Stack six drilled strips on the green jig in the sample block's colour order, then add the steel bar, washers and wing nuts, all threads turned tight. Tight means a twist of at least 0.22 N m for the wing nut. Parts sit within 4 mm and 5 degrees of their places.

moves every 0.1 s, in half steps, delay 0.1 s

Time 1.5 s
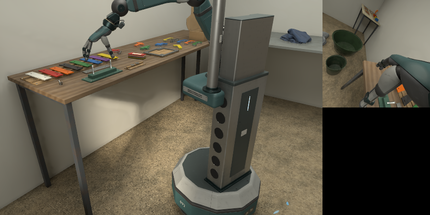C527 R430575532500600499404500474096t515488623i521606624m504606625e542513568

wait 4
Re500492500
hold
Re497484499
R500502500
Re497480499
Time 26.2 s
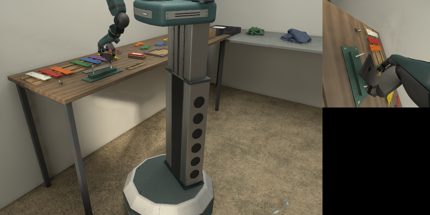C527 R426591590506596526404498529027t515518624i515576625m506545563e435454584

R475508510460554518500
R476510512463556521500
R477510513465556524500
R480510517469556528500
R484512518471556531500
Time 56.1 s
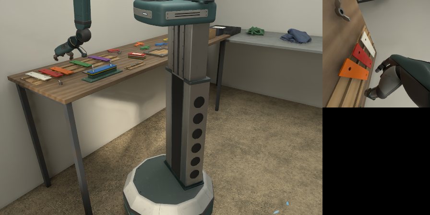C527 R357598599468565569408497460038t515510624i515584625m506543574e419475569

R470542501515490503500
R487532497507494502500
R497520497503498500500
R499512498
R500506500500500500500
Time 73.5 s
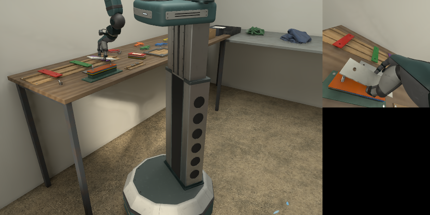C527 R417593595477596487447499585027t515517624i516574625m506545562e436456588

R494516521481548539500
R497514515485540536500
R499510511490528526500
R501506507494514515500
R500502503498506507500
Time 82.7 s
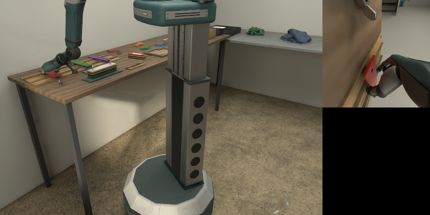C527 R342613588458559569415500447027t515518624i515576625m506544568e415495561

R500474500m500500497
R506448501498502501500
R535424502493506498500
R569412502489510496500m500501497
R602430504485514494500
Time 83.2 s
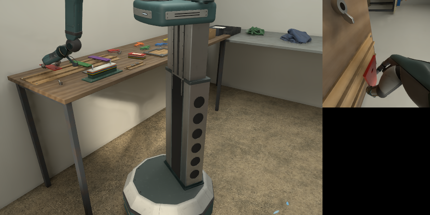C527 R347601588460561568414499450027t515518624i515576625m506544565e415484562

R624456506482518491500
R634476508480520491500
R635482510481524492500
R638484510479526494500
R638484510479528494500
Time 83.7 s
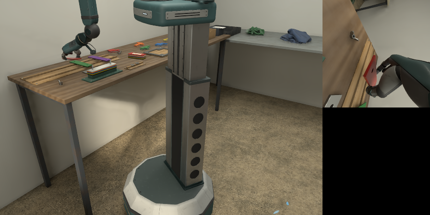C527 R384591588477576561405497468028t515518624i515576625m506545563e422461568

R638484510481530492500
R637484509481530492500
R634484508481532492500
R624486509481534495500
R599490509482534497500
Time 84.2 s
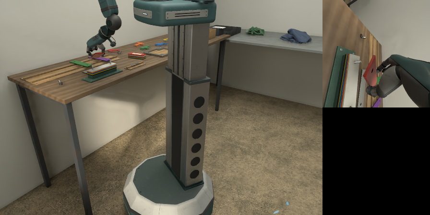C527 R418587589496586550400499495028t515518624i515576625m506545563e431454578

R569498511480532498500
R531508513470538501500
R501516514461546506500
R482514512458552512500
R478510511459556516500
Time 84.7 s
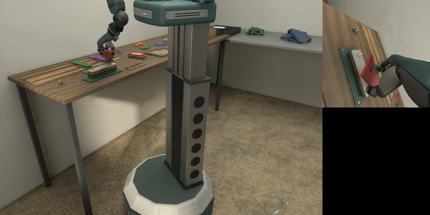C527 R426589590507597523405499532028t515518624i515576625m506545563e436451584

R475510510461556519500
R476510512464558522500
R479512515468558527500
R480512517470558530500
R484512518473556533500
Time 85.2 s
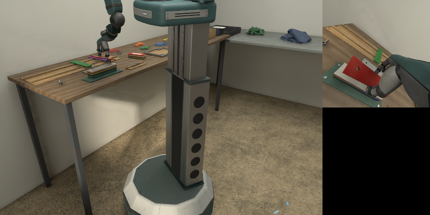C527 R419592593488599491435499576027t515518624i515575625m506545563e436454586

R488514520477556538500
R491516520479552541500
R494516518482546541500
R497514515486534533500
R500510510491522523500
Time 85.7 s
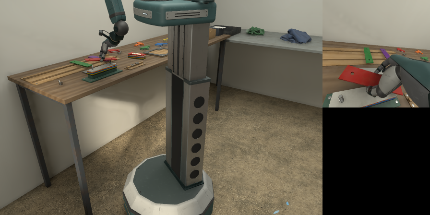C527 R415596597451586486473500596027t515518624i515575625m506545563e435467592

R499504506497512513500
R501500502500502503500
R500496497504492492500
R501494492507482484500
R501490486511470470500
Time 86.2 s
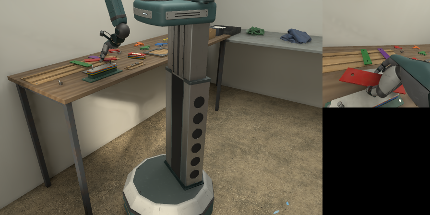C527 R415596597452586487472499596027t515518624i515574625m506545563e435467592

R501488479515458462500
R501488470516452463500
R502492465516454469500
R500496469513464479500
R499500477508476488500
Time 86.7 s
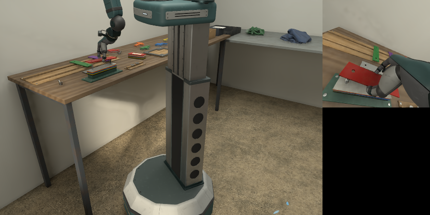C527 R417594590483598488438499579027t515518624i515574625m506545563e434456586

R500500487503488495500
R499500496500496497500
hold
hold
R500504500501502504500
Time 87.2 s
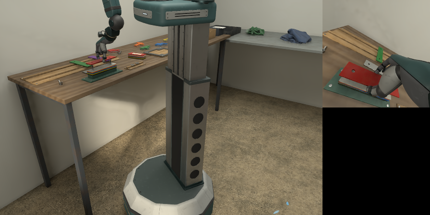C527 R417594589487598488434500575027t515518624i515574625m506545563e434456584

R503510500504504507500
R503512500502502506500
R501510502
R498510501
R500510500
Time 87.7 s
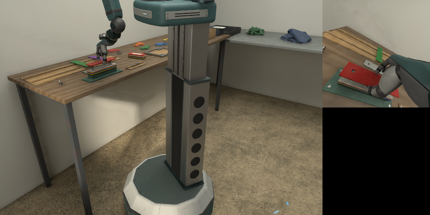C527 R417597589483598490435497576027t515518624i515574625m506545563e432460586

R500508500
hold
hold
hold
R500504500
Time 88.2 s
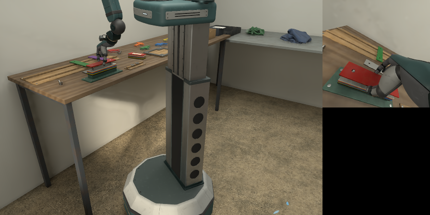C527 R417598589483598490435497576027t515518624i515574625m506545563e432461586

R500510500
R500518500
R500522500
R500518500
R500510500
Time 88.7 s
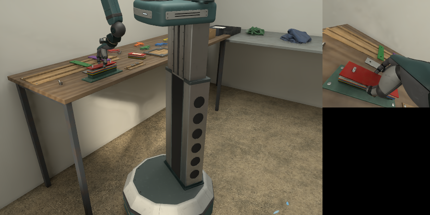C527 R417602589483598490435497576027t515518624i515574625m506545563e431466587

hold
R500502500
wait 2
Rt501513498i501489498
Rt501508500i500495500
Rt501496502i500507502m500500503
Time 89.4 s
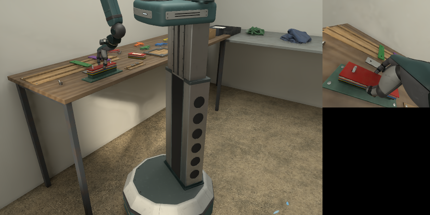C527 R417603589483598490435497576027t515518624i515574625m506545563e431467587

Rt500481502i500521501m500499507
Rt500474500i500525499m500498508
Ri500520498m500500506
Rt500485497i501513497m500500506
Rt500492498
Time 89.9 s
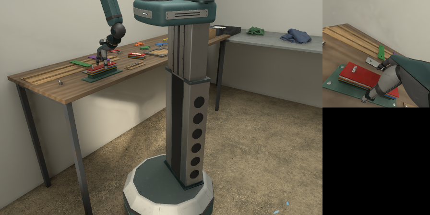C527 R417603589483598490435497576063t515494625i515601625m506543571e431467587

hold
Rt500501500i500499500
R500488503t500513501i500489501
R498470507502498499500
R490456532505496493500t500512499i500485496
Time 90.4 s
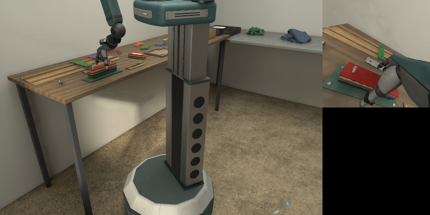C527 R417601589483598490435497576060t515496624i515598625m506543575e432464587

R476452569510494490500t500510493i500487489
R465468599511492485500t500512486i500486484
R461492613512490483500t501511491i500496497m500500499
R464524605510490484500t500506497i500497500m500500498
R472558588510490487500t500502494i500499496m500501500
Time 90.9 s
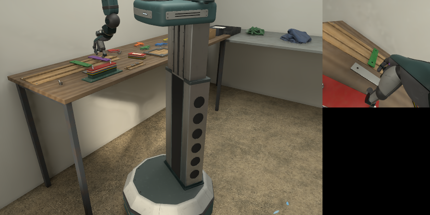C527 R410594611495600498430498571034t516514614i515581614m506543574e439456591

R482574559506492492500t499501496i500498497m499500500
R493572532503496495500t500504496i500497498m500500498
R499554511t500499500i500501500m500500501
R500536503t500502500i500497498m500500499
R500522500t500498499i500502498m500500502
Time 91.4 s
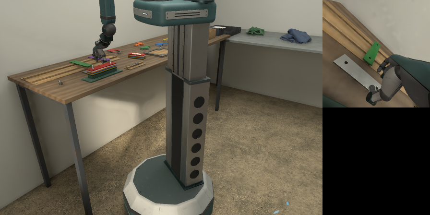C527 R406610622502600501426500568030t516516610i516578612m506544573e438471597

R500512500t500501500i500499500m500499500
R500506500t500498499i500502499m500500501
Rt500501500i500498499m500500499
Rt500504499i501496498m500500497
Rt500507499i501493498
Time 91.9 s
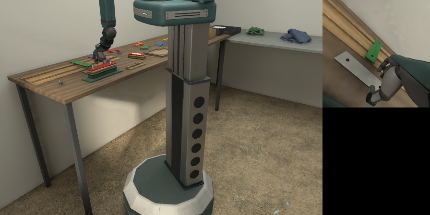C527 R406613622501600501426500568030t515516609i516578610m506543574e437473597

Rt500497500i500502500m500500501
R502506499t500496499i499504500
R502516499
R502522499i500502499
R502524499
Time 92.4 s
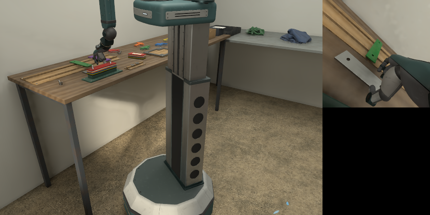C527 R407615622501600501426500568031t515515608i516578609m506543574e437475597

R502522499
R502518499
R500512500
hold
hold
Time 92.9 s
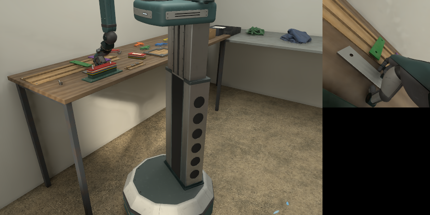C527 R407619621501600501426500568031t516515608i516578608m506543574e437479598

Rt501506499i501493500
Rt502512499i502488500
hold
R502504499i500499500
Rt500503498i500495498m500500499
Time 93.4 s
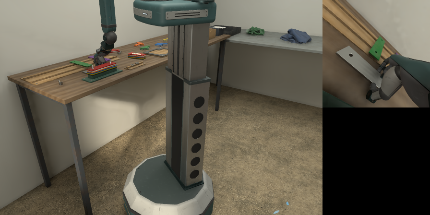C527 R407619622501600502427500568021t517521607i517572608m506543574e437479598

Rt500509496i501489495m500500497
Rt501512495i503484493
Rt501513496i503485494m500500497
Rt501516495i503484494m500500497
Rm500500497
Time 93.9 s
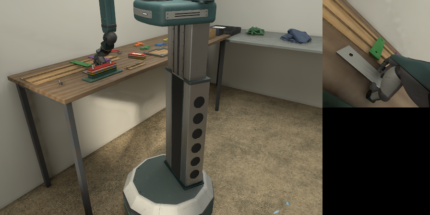C527 R407619622501600501427500568021t517521606i517572607m506544571e437479598

Rm500500497
R503502500m500500497
R505498503500502500500
R512496508500504500500m500500497
R521496519500508500500
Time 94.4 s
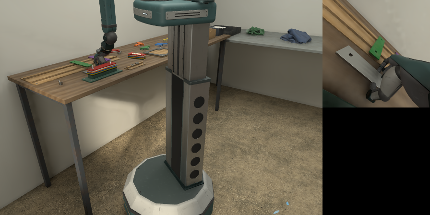C527 R407619622501600501427500568021t517521607i518572607m506544566e437479598

R526498525500508500500
R522498521500506500500m500501498
R516498513500504500500t500511497i501488496m500501499
Rt500503499i500496499m500500501
R503498503t500499500i500501500m500499501
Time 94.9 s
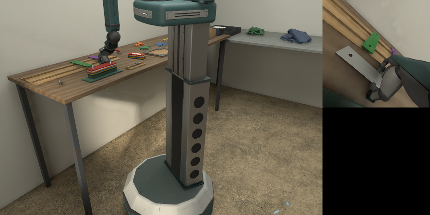C527 R412619626501600501431500572022t517521607i517571608m506544563e440479601

Rt499496500i500504500
Rt498495501i500506500m500500501
Rt498493502i499507501m500500505
Rt500496501i499505501m500500506
Rt499498501i499502501m500500506
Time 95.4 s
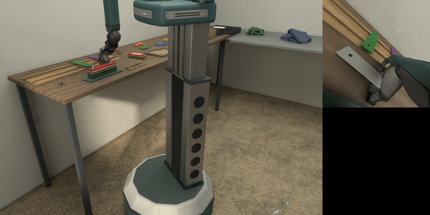C527 R412619627501600501431500572031t515515608i517578608m506543567e440478601

R500500497t499500500m500500505
R496496495t500500499i499500500m500500504
R491494492
R486494486497500503500t501500500
R481494480497500503500
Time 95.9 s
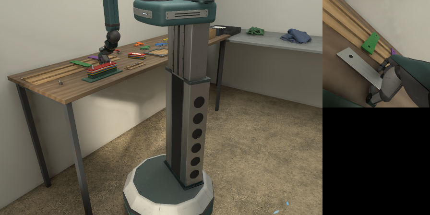C527 R411618626501600501431500572032t515515607i516579609m506543574e439477600

R482496481498500504500
R486498486498500504500
R490498490
R492498494498500501500
hold
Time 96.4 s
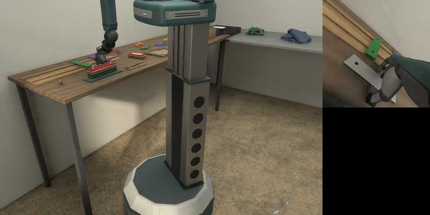C527 R408617622498600499431500572032t516515608i516579609m506543574e437477598

R499500498
R499500498
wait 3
R502506499
R503510497
R502512499
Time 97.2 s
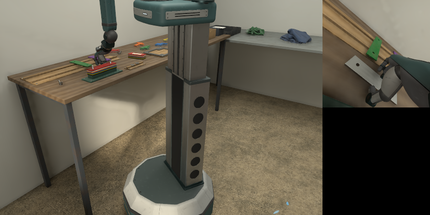C527 R407618621498600498431500572032t516515608i516579609m506543574e437478598

R500510500
hold
hold
Rt501504499i501494499
Rt502512499i502488499
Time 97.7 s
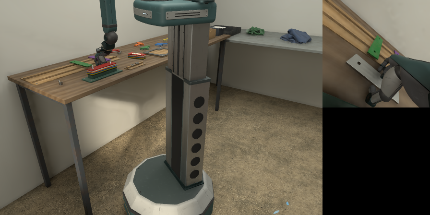C527 R407619621498600498431500572031t516515608i516579608m506543574e437479598

hold
R499504498t501506500i500499500
Rt500503498i501496498m500500499
Rt500509497i501490496m500500497
Rt501513496i502485494
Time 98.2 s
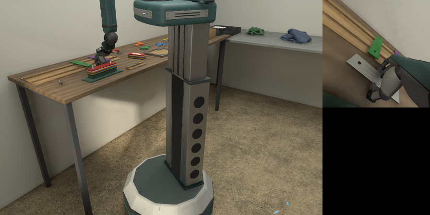C527 R407619621498600499431500572021t516522606i517573607m506543574e437479598

R502502499m500500497
Rt502516495i503484494m500500497
Rm500500497
Rm500500497
Rm500500497
R500496500
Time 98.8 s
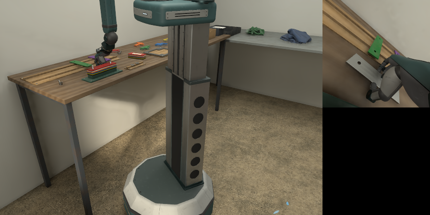C527 R407619621498600498431500572021t517522606i517572607m506544568e437479598

R500486500m500500497
R500468500
R502450499
R502424496m500501498
R503408487498500501500
